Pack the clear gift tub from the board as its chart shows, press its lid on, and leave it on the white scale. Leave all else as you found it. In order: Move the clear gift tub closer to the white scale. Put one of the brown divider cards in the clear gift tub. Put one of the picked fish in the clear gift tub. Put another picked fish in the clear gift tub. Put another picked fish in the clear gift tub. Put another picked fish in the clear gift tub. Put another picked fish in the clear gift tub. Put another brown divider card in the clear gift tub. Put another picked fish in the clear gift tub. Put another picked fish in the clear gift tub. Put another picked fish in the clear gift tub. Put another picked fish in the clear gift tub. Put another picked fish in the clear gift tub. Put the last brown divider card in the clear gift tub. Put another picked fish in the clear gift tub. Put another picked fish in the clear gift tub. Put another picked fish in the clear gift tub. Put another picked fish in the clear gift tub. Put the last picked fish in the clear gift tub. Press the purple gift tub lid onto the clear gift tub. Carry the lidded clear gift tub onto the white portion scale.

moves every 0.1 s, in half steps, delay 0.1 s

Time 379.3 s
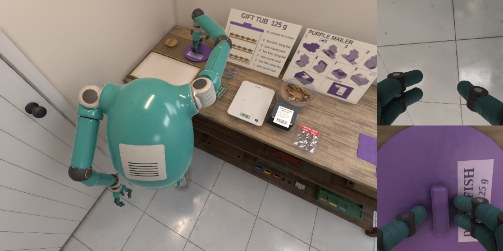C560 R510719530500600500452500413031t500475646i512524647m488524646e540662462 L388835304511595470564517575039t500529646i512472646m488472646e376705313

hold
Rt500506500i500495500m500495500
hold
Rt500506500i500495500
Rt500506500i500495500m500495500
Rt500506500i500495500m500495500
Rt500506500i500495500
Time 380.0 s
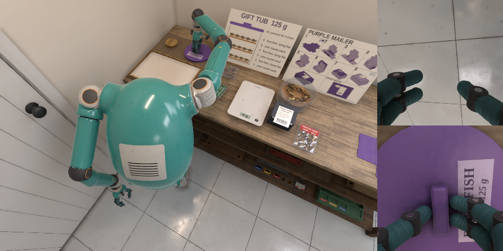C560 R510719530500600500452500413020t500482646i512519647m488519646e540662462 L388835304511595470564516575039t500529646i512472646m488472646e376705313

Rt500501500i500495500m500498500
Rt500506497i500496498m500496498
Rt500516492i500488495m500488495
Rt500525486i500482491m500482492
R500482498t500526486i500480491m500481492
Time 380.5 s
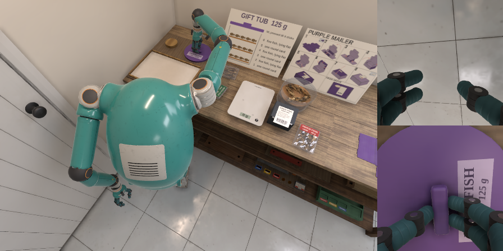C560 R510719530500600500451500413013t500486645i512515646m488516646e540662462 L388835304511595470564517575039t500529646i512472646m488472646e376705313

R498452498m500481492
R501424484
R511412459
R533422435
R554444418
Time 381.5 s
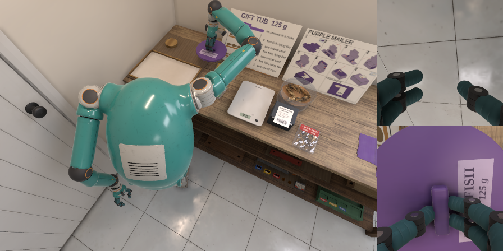C560 R533695502500600501452501413012t500486645i512515646m488516646e569650441 L388835304511595470564516575039t500529646i512472646m488472646e376705313

R607494428e557480404
R607496430
R607498432
R610498434
R610498434
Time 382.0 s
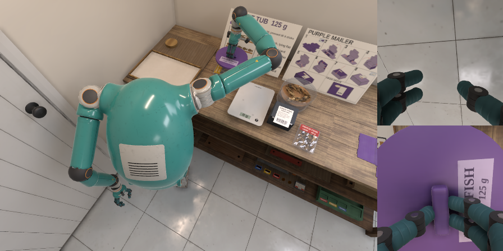C560 R560694485500600501452501413012t500486645i512515646m488516646e585646415 L388835304511595470564516575039t500529646i512472646m488472646e376705313

R610498434
R609498432
R607496430
R605494428
R603494426500500500500
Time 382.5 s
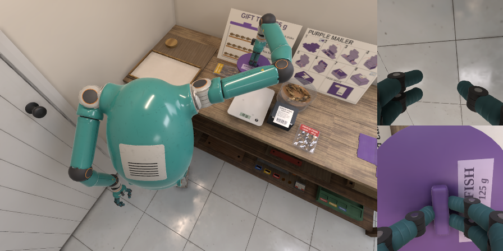C560 R589693467500600500452500412012t500486645i512515646m488516646e589641393 L388835304511595470564516575039t500529646i512472646m488472646e376705313

R599496427e496492444
R597498425e497498454
R597500425
R597502423
R597502423
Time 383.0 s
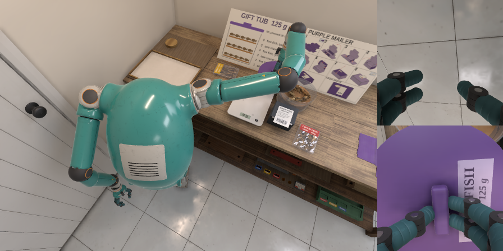C560 R619692445500600501452500412012t500486645i512515646m488516646e588639379 L388835304511595470564516575039t500529646i512472646m488472646e376706313

R595502423
R595500423
R580502436e504510506
R557508454
R534508473t500524488m500480492
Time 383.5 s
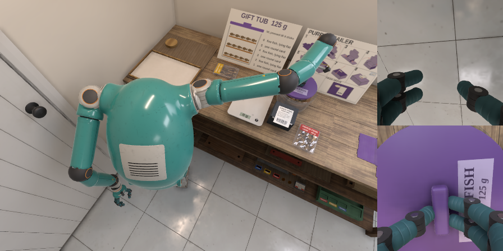C560 R643693426500600501452500412012t500486645i512515646m488516646e587639376 L388835304511595470564516575039t500529646i512472646m488472646e375706313

R513504489
hold
hold
hold
R498508502
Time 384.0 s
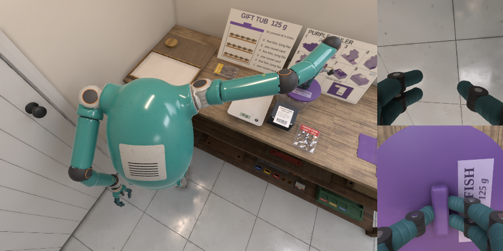C560 R646694424500600500452500412011t500486645i512515646m488515646e588640377 L388835304511595470564516575039t500529646i512472646m488472646e375706313

R496516504
R498518502
R500518500
R500516500
R500516500
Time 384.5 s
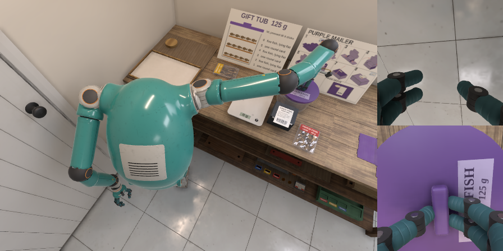C560 R646698424500600500452500412011t500486645i512515646m488515646e588640377 L388835304511595470564517575039t500529646i512472646m488472646e375706313

R500518500
R500520500
R498524500
R500530500t500525487i500481492m500481492
hold
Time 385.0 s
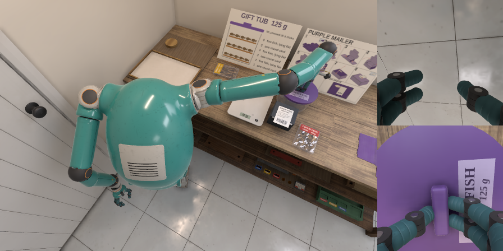C560 R646700424501600501451502413011t500486645i512515646m488515646e588640377 L388835304511595470564516575039t500529646i512472646m488472646e375705313

hold
R500514500
R500502500
R500492500
R500482500
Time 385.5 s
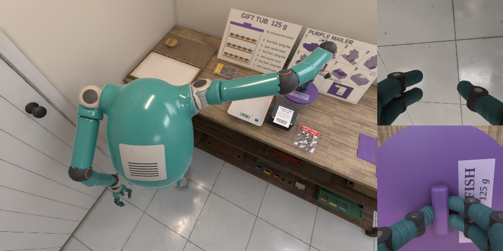C560 R646700424500600500452500412011t500486645i512515646m488515646e588640377 L388835304511595470564517575039t500529646i512472646m488472646e375706313

R500464502
R497450508
R484446527
R471452544e503502514
R452470552
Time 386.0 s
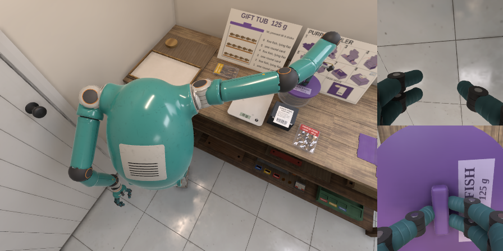C560 R644689428500600500452500412011t500486645i512515646m488515646e588639378 L388835304511595470564517575039t500529646i512472646m488472646e375705313

R435488551
R425498545
R421498540
R418498532
R416498524e497500482
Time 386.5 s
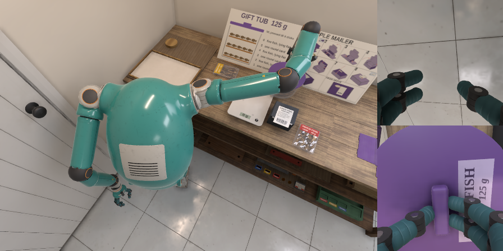C560 R625687440501600500452500412011t500486645i512515646m488515646e587638377 L388835304511595470564517575039t500529646i512472646m488472646e375705313

R415498512e496502476
R414498498
R418500478
R423502461
R432502449
